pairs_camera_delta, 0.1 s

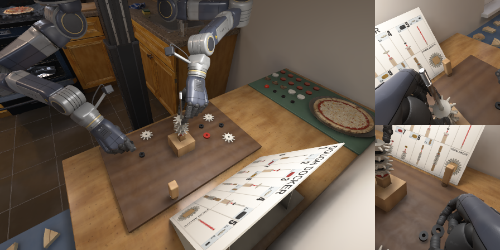R -202 72 607, 29 44 85, 65 56 -52, 8, tips 17 30 107, 18 61 108, 6 45 63, -10 42 57, -22 41 51. L -19 -29 575, -38 70 60, -25 -70 66, 19, tips 15 -22 125, 15 -69 125, 7 -44 67, -10 -41 59, -22 -40 54. Base. Camera 584, 2 -69 -72

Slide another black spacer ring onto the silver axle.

R: position x=+20 y=-21 z=-19 grip=-8 thumb thumb_x=+0 thumb_y=+4 thumb_z=-2 index index_x=+1 index_y=-8 index_z=-4 middle middle_x=+0 middle_y=+0 middle_z=+0 ring ring_x=+0 ring_y=+0 ring_z=+0 little little_x=+0 little_y=+1 little_z=-1 | L: position x=+3 y=-4 z=-3 grip=+10 thumb thumb_x=+0 thumb_y=+8 thumb_z=+0 index index_x=+0 index_y=-9 index_z=+0 middle middle_x=+0 middle_y=+0 middle_z=+3 ring ring_x=+0 ring_y=+0 ring_z=+2 little little_x=+0 little_y=+0 little_z=+2 | base forward=+0 left=+0 turn_left=+0.0
